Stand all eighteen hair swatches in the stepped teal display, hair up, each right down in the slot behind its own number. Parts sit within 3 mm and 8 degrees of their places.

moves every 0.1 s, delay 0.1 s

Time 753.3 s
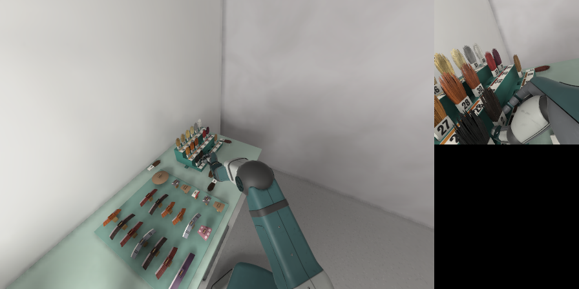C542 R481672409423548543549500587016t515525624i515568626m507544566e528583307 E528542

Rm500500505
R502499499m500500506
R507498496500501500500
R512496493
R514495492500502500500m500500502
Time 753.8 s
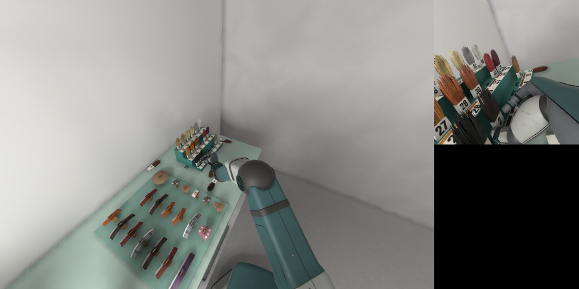C542 R483671408424548543550500587018t515524624i515570625m507544573e529581307 E528542

R514496492
R509497495500501500500
hold
hold
hold
hold
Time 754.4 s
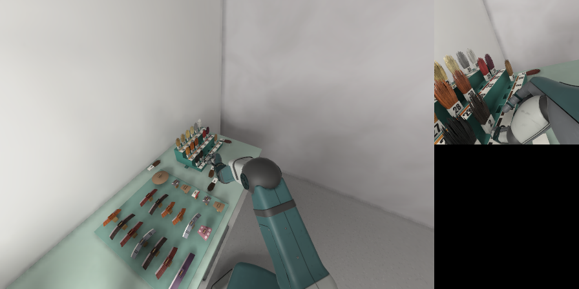C542 R487670405424548545551500586018t515524624i515570625m507543574e531578306 E528542

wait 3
B503500500
B513500501
B527500502
B541500503
B551500503
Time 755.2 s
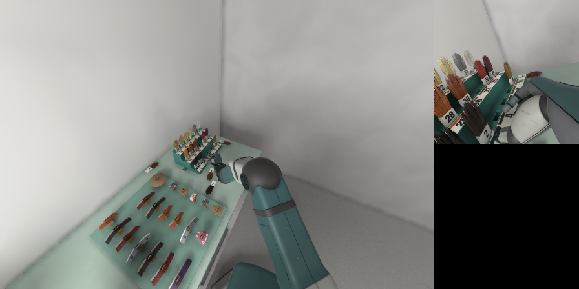C542 R487670406424548545551500586018t515524624i515570625m507543574e531578306 E528542

B557500504
B560500504
B561500505
B556500504
B548500504
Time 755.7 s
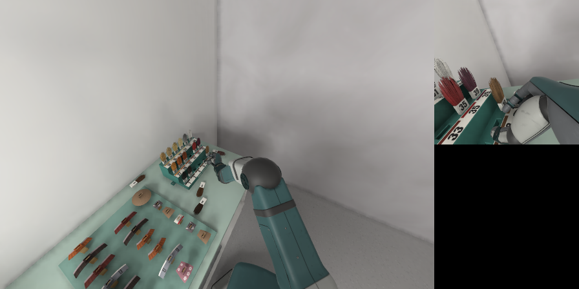C542 R487670405424548544551500586018t515524624i515570625m507543574e530578305 E528542

B538500503
B525500502
B512500501
B508500499
B517500498
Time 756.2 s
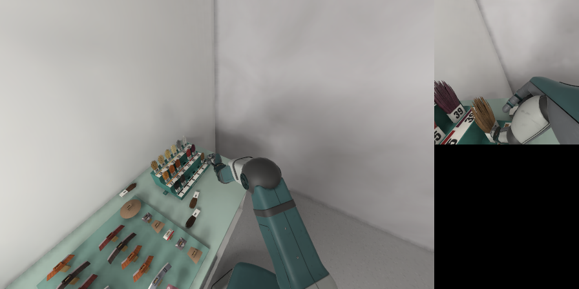C542 R487670406424548545551500586018t515524624i515570625m507543574e531578306 E528542

R501501501 B532500496
B545500495
B554500494
B560500494
B561500494
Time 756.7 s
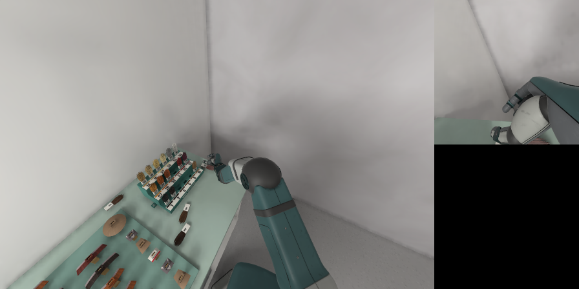C542 R487670406424548545551500586018t515524624i515570625m507543574e531578306 E528542

B559500494
B553500495
B544500495
B532500496
B518500498
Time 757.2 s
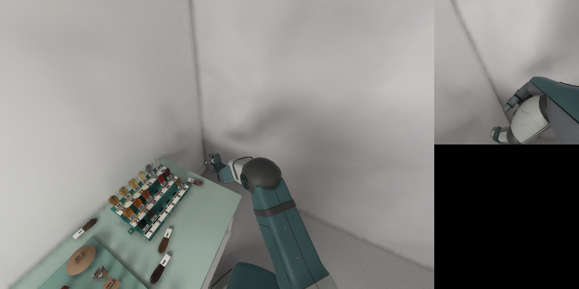C542 R487671405424548544551500586018t515524624i515570625m507543574e530578305 E528542

hold
hold
hold
hold
hold
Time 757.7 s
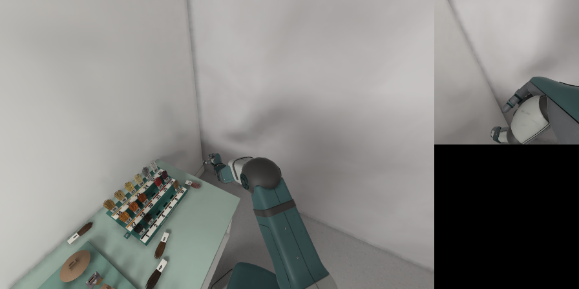C542 R487670405424548544551500586018t515524624i515570625m507543574e531578306 E528542

hold
R497499493501497494500t500488500i500511500
R494499486502493488500t500476500i500523500
R491498484503490483500t500471500i500531498
R491499483503489480500t500478500i500524498
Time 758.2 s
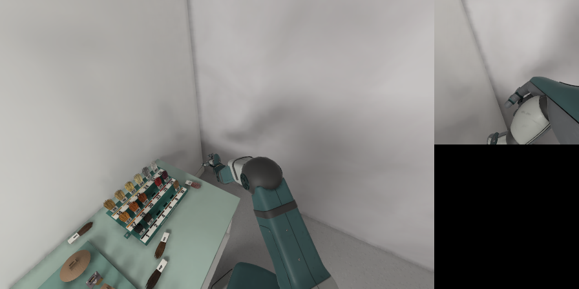C542 R485670401429558540542491590051t515503625i515593626m507544574e530575304 E528542

R490498483504487478500t500486498
R490498484504486478500t500493498
R490499485504486478500
R490499485505485478500
R491499486505485478500t500499500
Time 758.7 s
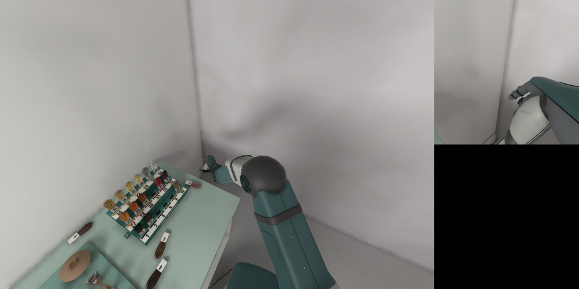C542 R481671392450581530510471595072t515488623i515606624m507544574e528569299 E528542

R492499486504485478500
R491499486505484478500
R490499486505484479500
R491500486505484480500
R491500485505483480500
